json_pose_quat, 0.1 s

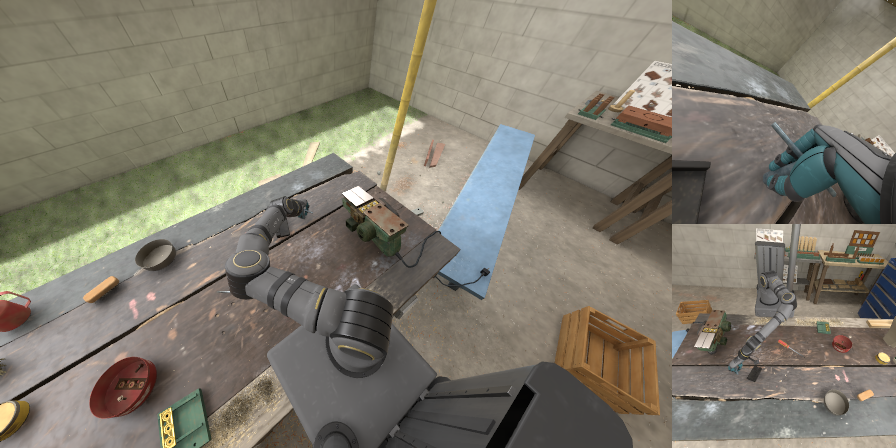R 587 -171 826, 5 -10 -99, 44 -89 11, 6, tips 13 27 104, 20 43 106, 5 47 105. Base. Head -38 52. Camera -1 112 1559, 49 -39 -78, -62 -78 0
{"arm": {"position": [0.587, -0.171, 0.826], "rotation": [0.055, 0.972, 0.226, 0.014], "gripper": 0.006, "thumb": [0.013, 0.027, 0.104], "index": [0.020, 0.043, 0.106], "middle": [0.005, 0.047, 0.105]}, "base": [0.000, 0.000, 0.000], "head": [-0.669, 0.899]}

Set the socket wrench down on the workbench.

{"arm": {"position": [0.587, -0.171, 0.825], "gripper": 0.016, "thumb": [0.013, 0.021, 0.104], "index": [0.020, 0.053, 0.104], "middle": [0.005, 0.056, 0.105]}, "head": [-0.667, 0.899]}
